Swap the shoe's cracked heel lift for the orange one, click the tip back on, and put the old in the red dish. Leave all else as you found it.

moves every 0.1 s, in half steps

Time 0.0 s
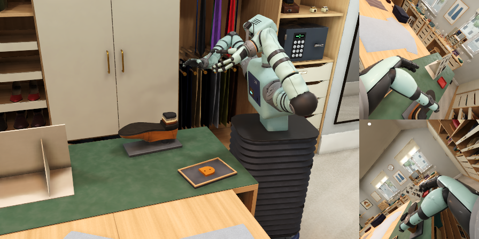C525 R522629689499498400401488501081t513490603i518589604m503590605e585614790 L537588569409525532521461590081t513510603i518411604m503411605e611614529

R503496499 L503498499
R503498499
R503498499503498499500
R504500498507496500500
R504502498512494501500
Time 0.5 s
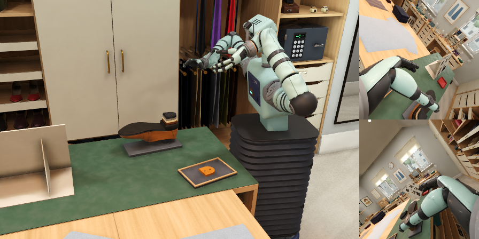C525 R523629689501502400401488499081t513490603i518589604m503590605e585614790 L537588569409525532521461590081t513510603i518411604m503411605e610614529

R502504497517492500500
R502506497522490500500e499512504
R502510497527490499500
R500514500531490497500e496518502
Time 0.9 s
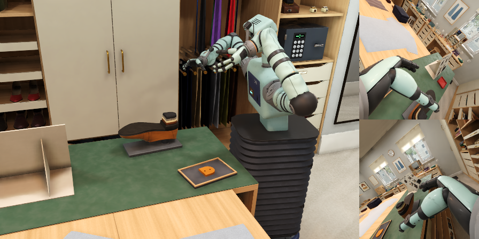C525 R523633688508520402401490489081t513490603i518589604m503590605e586616791 L537588569409525532521461590081t513510603i518411604m503411605e610614529

R497518505536492497500e492522504
R491518510540496498500e489522505
R487518515543498497500e483520500
R483518522547502495500e477516499
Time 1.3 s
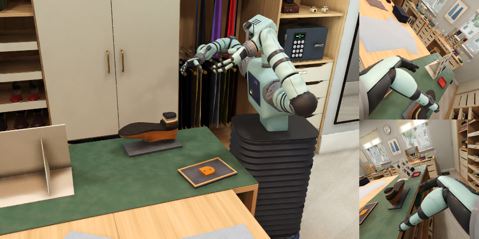C525 R520638691512548413401496485081t513490603i518589604m503590605e583621792 L537588569409525532521461590081t513510603i518411604m503411605e610614529

R478514529548506494500e471514497
R475506534546510492500e466510494
R475500536545514494500e462504489
R477494538545518494500e457500485
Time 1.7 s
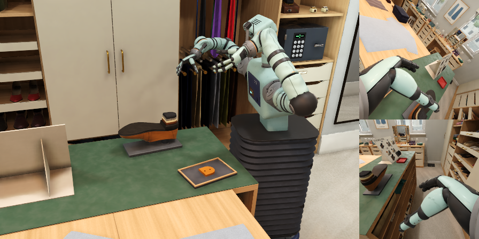C525 R514641699508574434400505493081t513490603i518589604m503590605e576624790 L537588569409525532520461590081t513510603i518411604m503411605e610614529

R480488537543522493500e455494484
R484480535539524495500e453492480
R489470531535526495500e456484480
R494464527531528494500e456476475
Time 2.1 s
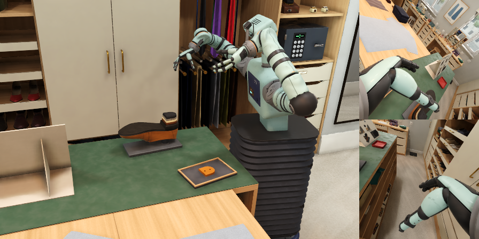C525 R509637707502590456401509514081t513490603i518589604m503590605e566622786 L537588569409525532520461590081t513510603i518411604m503411605e610614529

R499462523527528496500e461476476
R504460519521526497500e466474475
R508460513516526498500e471472475
R510462509513524499500
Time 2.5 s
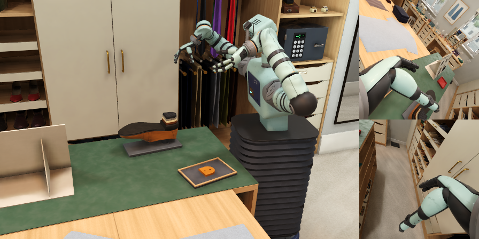C525 R510629711496595469407507535081t513490603i518589604m503590605e559616781 L537588569409525532520461590081t513510603i518411604m503411605e610614529

R512466508508520498500
R511474505506516499500
R511480502503512499500
R506488502503506499500
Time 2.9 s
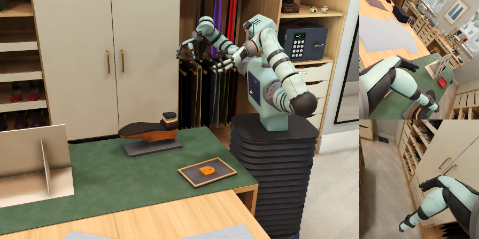C525 R511624712494596473411507545081t513490603i518589604m503590605e557610778 L537588569409525532520461590081t513510603i518411604m503411605e610614529

R503494502
R503496502500500500500
L503496502
R503498499
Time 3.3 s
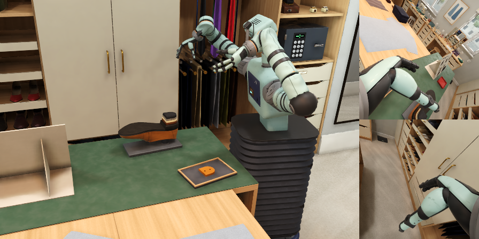C525 R511623712494596474411507546081t513490603i518589604m503590605e557610778 L537588569409525532521461590081t513510603i518411604m503411605e610614529

hold
B500499502
B501495507
B502491513
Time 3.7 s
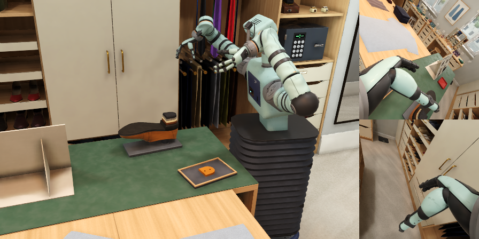C525 R510623711494596474411506544081t513490603i518589604m503590605e556610778 L538588569408525531519461590081t513510603i518411604m503411605e612614529

B503488519
B504484525
B505480530
B506476536
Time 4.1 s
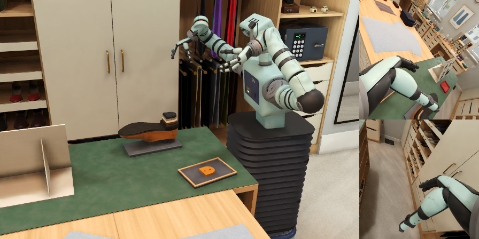C525 R504623709496596473407507537081t513490603i518589604m503590605e545610779 L543588570406525523512461591081t513510603i518411604m503411605e619614536

B507473541
B508469546
B509466551
B509463556
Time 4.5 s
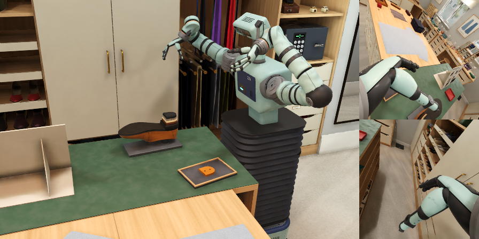C525 R492623705500596473403507523081t513490603i518589604m503590605e524610780 L552588572404525509498461592081t513510603i518411604m503411605e631614549

B510461560
B512458565
B513456568
B513454571
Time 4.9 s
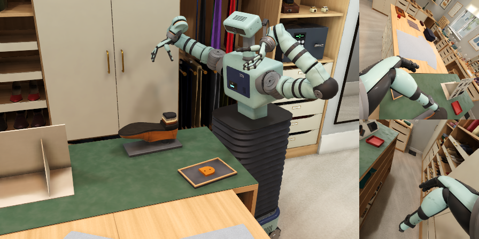C525 R478623695506596473400507503081t513490603i518589604m503590605e495610776 L563588578404525489480461590081t513510603i518411604m503411605e645614570

B514452574
B514449577
B515448579
B515447581
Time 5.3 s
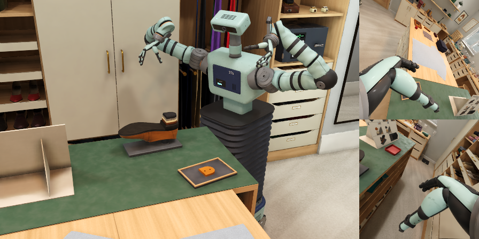C525 R465623681512596475402507479081t513490603i518589604m503590605e462610763 L575587587409525467459461583081t513510603i518411604m503411605e656614598

B516447582
B516446584
B516445584
B516445585
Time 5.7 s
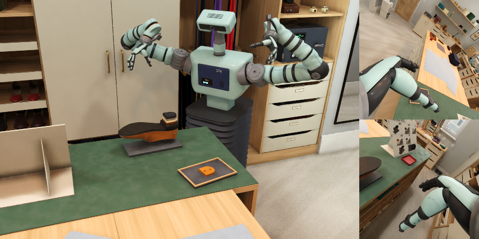C525 R454624663518596479411507455081t513490603i518589604m503590605e431610741 L584588599421525445439461569081t513510603i518411604m503411605e661614631

B516445584
B516445583
B516446583
B516448581
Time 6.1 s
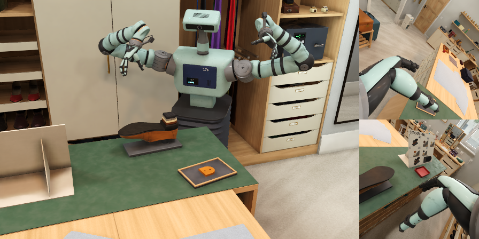C525 R448624642522596485426507434081t513490603i518589604m503590605e406610712 L590587614437525426424461552081t513510603i518411604m503411605e656614664

B515448579
B514450577
B514452574
B514453572
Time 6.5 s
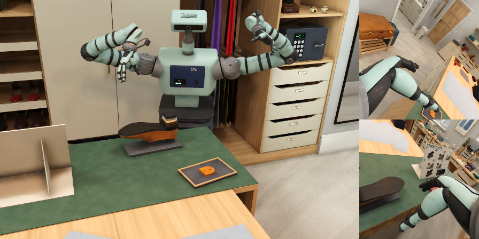C525 R448623623525596490443507418081t513490603i518589604m503590605e390610680 L593587629456525414414461532081t513510603i518411604m503411605e645614693

B512456568
B511458564
B511461560
B510463556
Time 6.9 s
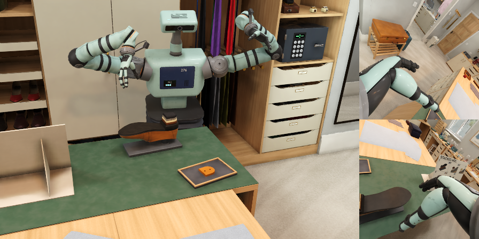C525 R451624606527596495460507409081t513490603i518589604m503590605e383610651 L592587640474525407409461515081t513510603i518411604m503411605e630614714

B509466551
B508470546
B507474541
B506476536
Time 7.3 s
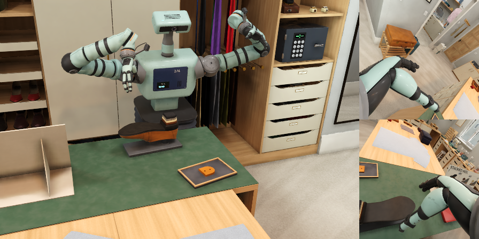C525 R455624596527596499473507404081t513490603i518589604m503590605e382610630 L590587649487525404408461502081t513510603i518411604m503411605e617614728

B505480530
B504484524
B503488519
B502491513
